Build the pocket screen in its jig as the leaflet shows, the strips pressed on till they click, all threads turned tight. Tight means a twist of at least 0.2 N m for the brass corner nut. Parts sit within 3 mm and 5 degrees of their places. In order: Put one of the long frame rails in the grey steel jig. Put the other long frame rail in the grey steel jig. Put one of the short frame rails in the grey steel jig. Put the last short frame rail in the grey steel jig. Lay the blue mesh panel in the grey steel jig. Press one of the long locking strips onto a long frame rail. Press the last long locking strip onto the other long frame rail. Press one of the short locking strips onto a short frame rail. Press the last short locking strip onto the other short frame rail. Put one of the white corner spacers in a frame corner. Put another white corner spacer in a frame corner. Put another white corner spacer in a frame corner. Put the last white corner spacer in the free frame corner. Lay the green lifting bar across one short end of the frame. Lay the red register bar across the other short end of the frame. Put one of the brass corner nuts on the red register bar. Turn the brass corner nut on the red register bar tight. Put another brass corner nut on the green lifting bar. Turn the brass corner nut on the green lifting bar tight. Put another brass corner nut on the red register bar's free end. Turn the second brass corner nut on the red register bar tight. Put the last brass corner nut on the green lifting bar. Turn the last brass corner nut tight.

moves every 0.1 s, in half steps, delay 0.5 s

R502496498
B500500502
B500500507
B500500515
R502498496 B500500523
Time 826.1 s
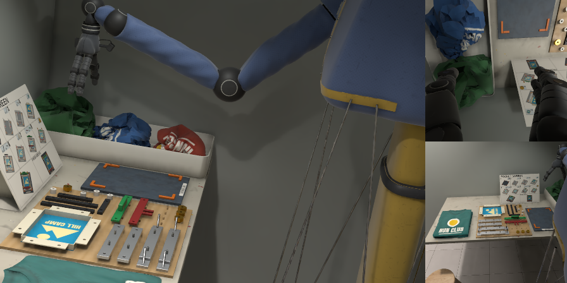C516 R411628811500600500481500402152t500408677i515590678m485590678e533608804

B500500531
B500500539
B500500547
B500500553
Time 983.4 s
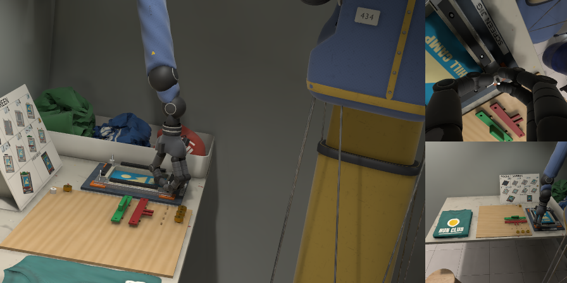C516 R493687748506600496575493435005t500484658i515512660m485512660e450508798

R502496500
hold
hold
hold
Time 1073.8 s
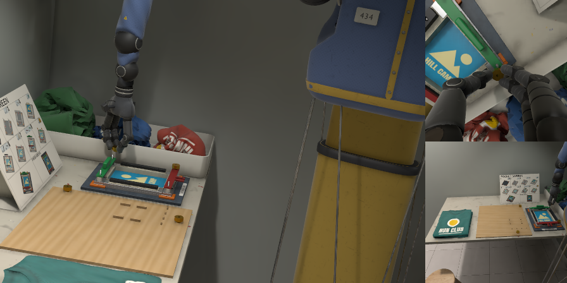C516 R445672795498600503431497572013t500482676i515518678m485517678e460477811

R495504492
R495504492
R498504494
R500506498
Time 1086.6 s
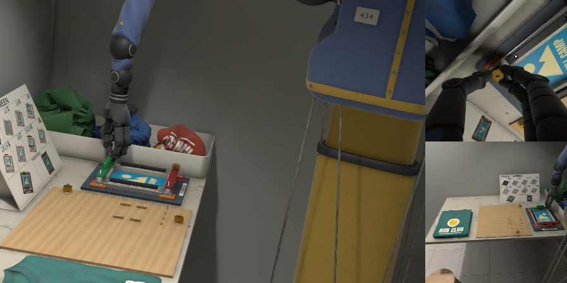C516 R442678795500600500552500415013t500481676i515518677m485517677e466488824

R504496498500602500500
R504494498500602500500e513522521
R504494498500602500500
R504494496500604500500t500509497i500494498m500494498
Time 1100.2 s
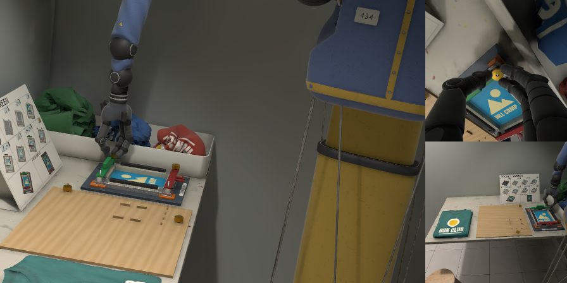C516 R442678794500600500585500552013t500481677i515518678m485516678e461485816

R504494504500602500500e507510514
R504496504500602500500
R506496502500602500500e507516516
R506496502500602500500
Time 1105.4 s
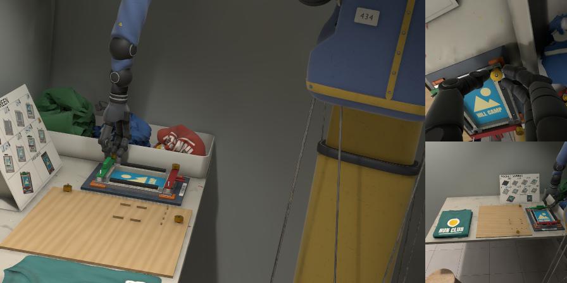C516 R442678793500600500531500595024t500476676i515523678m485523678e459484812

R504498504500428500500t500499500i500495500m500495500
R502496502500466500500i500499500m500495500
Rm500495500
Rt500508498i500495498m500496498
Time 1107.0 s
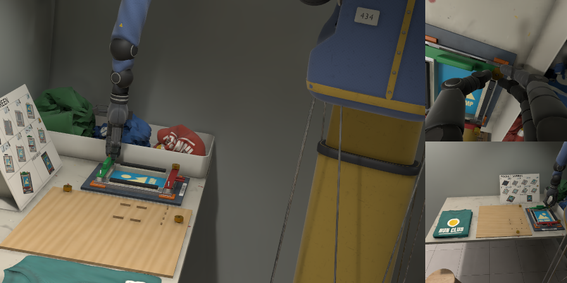C516 R442678793500600500501500600012t500480676i515517678m485514677e458484811

R500496504502604500500e505512514
R500496504500604500500
R502496504500604500500
R502494504500604500500e507512514
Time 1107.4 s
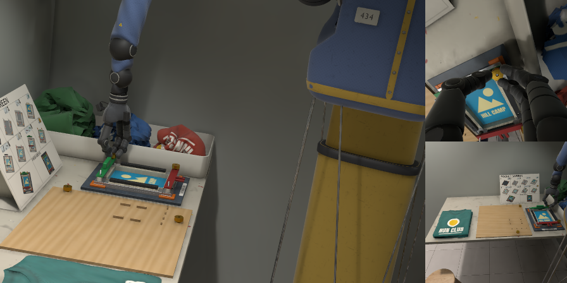C516 R442678793501600500568500573012t500481676i515517678m485514677e460485814

R502496504500604500500
R504496504502602500500
R504494504502602500500e507514516
R506496504500604500500
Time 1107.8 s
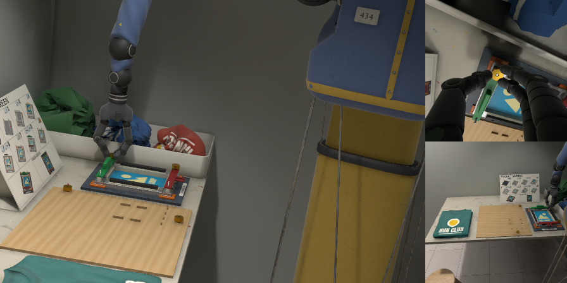C516 R441678794500600500600500506012t500481676i515517678m485514677e462486817

R506496504500604500500
R506494502500604500500e507516514
R504494502500604500500
R506494500500604500500e511518519
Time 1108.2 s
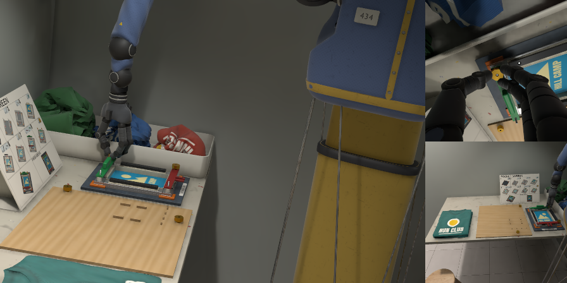C516 R441678794500600500578500437012t500481676i515517678m485514677e464487821

R506496500500604500500
R504496498500604500500t500520491i500483493m500484493e511520519
R504494498500604500500t500515493i500487495m500488495
R502496498500604500500t500517492i500485494m500485494e513522521
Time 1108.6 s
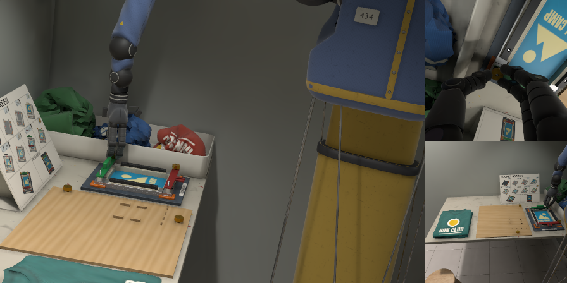C516 R442678795500600500514500401012t500481676i515517678m485514677e467488826

R502496498500604500500t500520491i500484494m500482493
R502496498500606500500t500522489i500482492m500479491
R500496498500606500500i500483493e516526523
R500496498500586500500
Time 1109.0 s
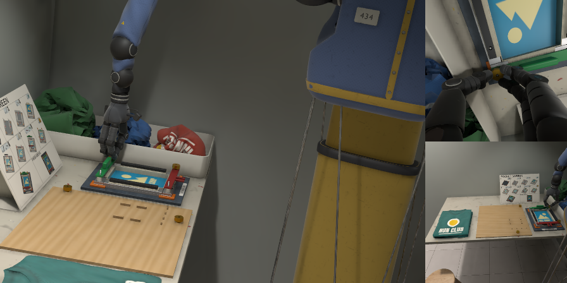C516 R443678795500600500443500418012t500481676i515516677m485516677e470491831

R502498500500462500500i500484493m500478491
Ri500488494m500475489
Rt500521491i500494498
Rt500513495i500491495m500481492
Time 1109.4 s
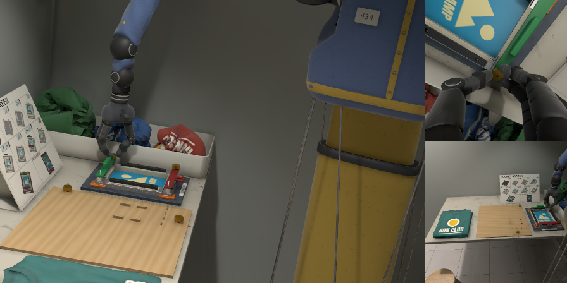C516 R443678794500600500402500478012t500481675i515515678m485517678e474495836

R502506506
R500498500500500500500t500514494i500489495
hold
R502500500
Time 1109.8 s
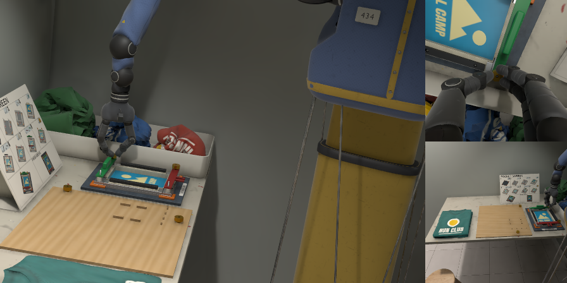C516 R443677793501600500404501472001t500489671i515509675m485515677e473493835

hold
R502496498500500500500
hold
hold
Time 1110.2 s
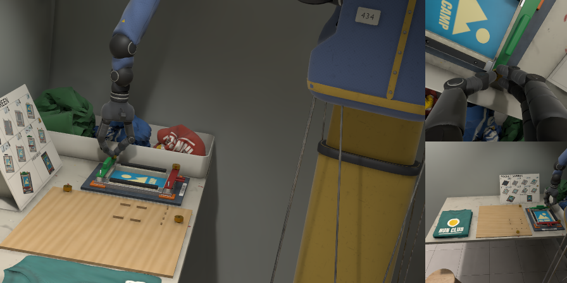C516 R443677793501600500404501472000t500489673i515508675m485514677e473493835

hold
hold
R504502502500498502500t500513494i500492496m500485494
R504506506500496502500t500503498i500501499m500495497
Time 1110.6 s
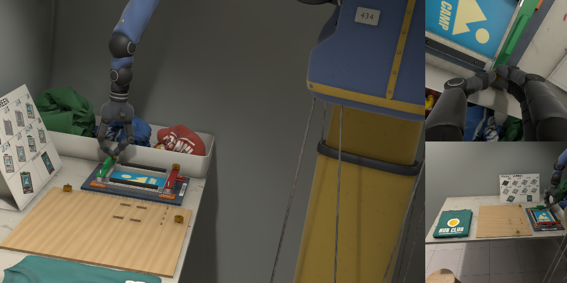C516 R443677793501600500404501472000t500488673i515508675m485514677e473493835

Rt500491502i500511502m500505500
Rt500487504i500514503m500509501
Rt500484505i500514504m500510502
Rt500483506i500508502
Rt500482506i500503500m500503500
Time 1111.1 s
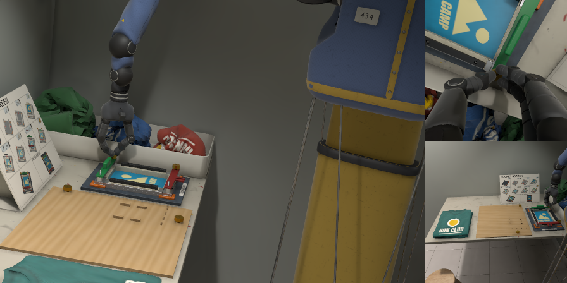C516 R443677793500600500404501471000t500489673i515509675m485514677e473493835

R502502500500498502500t500492503
Rt500501500m500499500
Rt500505498
Rt500505498
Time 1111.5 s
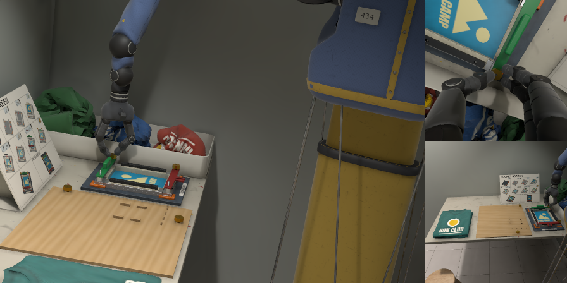C516 R443677794501600500404501470023t500478676i515523678m485523678e473493834

R504498500
Rt500505500i500497500m500495500
R504498500i500496500m500494500
Rt500505500i500496500
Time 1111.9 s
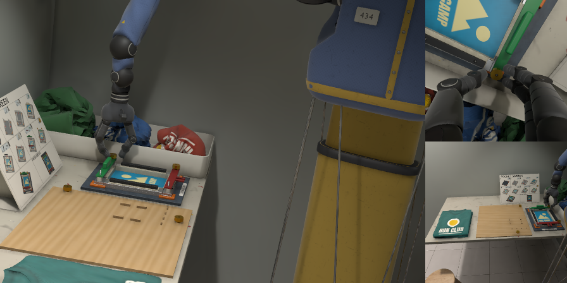C516 R443678794500600500405500470029t500472678i515523678m485524678e473493834

Rt500505500i500496500m500494500
Rt500505500i500496500m500499499
Rt500500499i500496500
Rt500505498i500497499m500494498
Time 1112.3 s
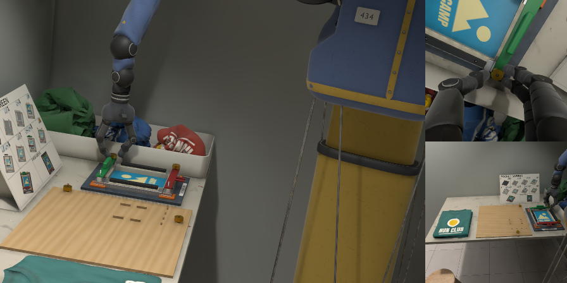C516 R443678794500600500405500470021t500477677i515522678m485520678e473493834

Rt500514494i500490496m500486495
Rt500519492i500487494m500483494
Ri500488495
Rt500519491i500487495m500483493
Rt500522490i500486494m500481492
Rt500524488i500484493m500479491
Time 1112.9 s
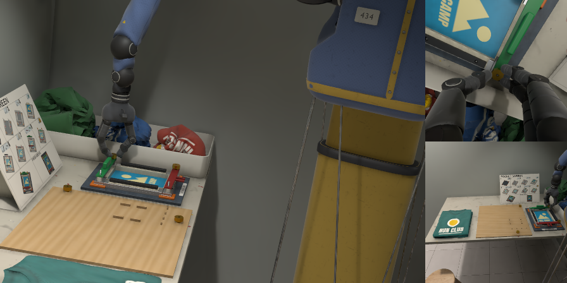C516 R443678794500600500405500470013t500481676i515517678m485517678e473493834

Rt500523489
hold
R500500498498506500500t500520491i500485494
R502506500500512500500t500513494i500488495m500484493
R504506500500518500500
R504506498500520500500t500515493i500487495m500483493
R502506500500520500500
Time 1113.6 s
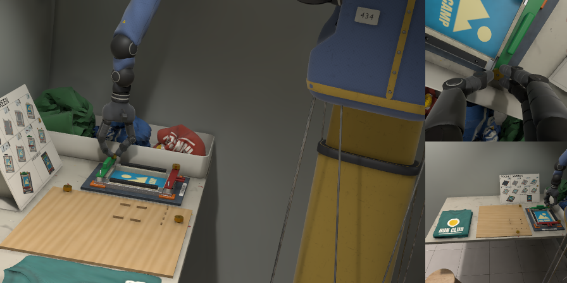C516 R443677794500600500405500469001t500490672i515514676m485514677e473493835

R502506500500514500500
R502506500500510502500
R502506500500510502500
R502506500500510500500
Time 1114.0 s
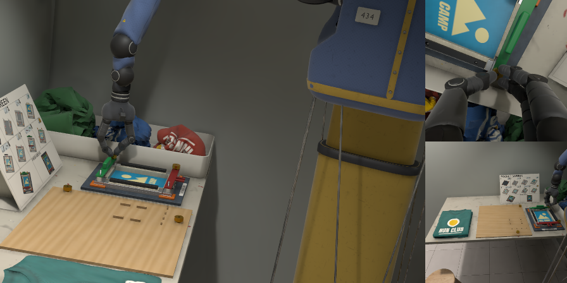C516 R443677794500600500402500479001t500490672i515513676m485515677e473493835

R502506500500510500500
hold
R502506502500508502500
R502506502500510502500
